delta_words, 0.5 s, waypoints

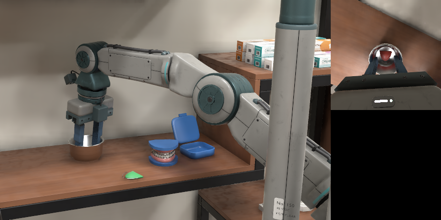R -186 421 1193, -11 99 9, 64 0 77, 46. Camera 455, 0 27 96, 100 -1 0

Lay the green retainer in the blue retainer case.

R right 32 up 41 near 36 tipnear 2 cw 4 tipright 2 open 9
